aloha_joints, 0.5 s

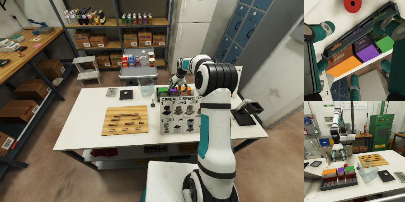R joints -3 41 79 1 52 -5, 727 40 199, 14 2 -99, 98 13 14, 109, tips 0 -62 147, 59 -19 147, 37 51 146, -37 51 146, -59 -19 147. Torso joints 771. Base. Camera 21 192 854, 65 4 -76, 7 -100 0
[-0.052, 0.716, 1.381, 0.022, 0.903, -0.088, 0.69, 0.000, -0.062, 0.147, 0.059, -0.019, 0.147, 0.037, 0.051, 0.146, -0.037, 0.051, 0.146, -0.059, -0.019, 0.147, 0.771, 0.000, 0.000, 0.000]

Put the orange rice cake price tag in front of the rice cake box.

done
